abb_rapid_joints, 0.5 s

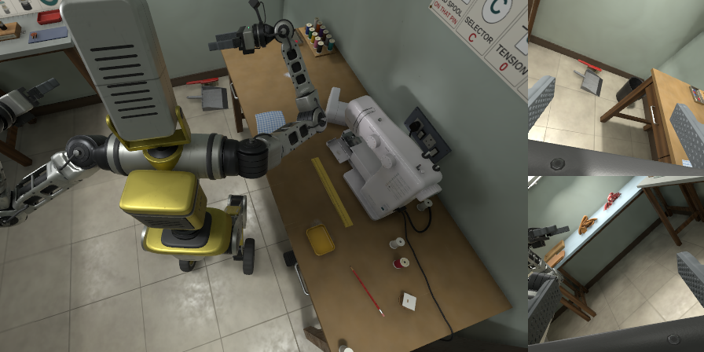R joints 63 41 -25 102 -51 73 -10, 412 -92 411, -7 99 -15, 91 0 -41, 110. L joints 126 127 -36 142 123 -92 -133, 181 366 410, 92 1 -39, 17 -92 36, 110. Torso joints 321. Base. Camera -306 -266 923, 45 1 -89, 4 -100 1
T_ROB_R: MoveAbsJ [62.9,41.3,-24.9,101.5,-51.2,73.3,-10.4], vmax, fine, tool0;
T_ROB_R: g_MoveTo 110.0;
T_ROB_L: MoveAbsJ [126.1,127.5,-36.1,142.2,122.7,-92.0,-132.6], vmax, fine, tool0;
T_ROB_L: g_MoveTo 110.0;
Set_torso [320.5];
Set_base [0.0,0.0,0.0];

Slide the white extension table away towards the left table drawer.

T_ROB_R: MoveAbsJ [62.9,41.3,-24.8,101.6,-51.2,73.3,-10.4], vmax, fine, tool0;
T_ROB_L: MoveAbsJ [126.1,127.5,-36.0,142.2,122.7,-92.0,-132.6], vmax, fine, tool0;
Set_base [2.0,0.0,-2.4];
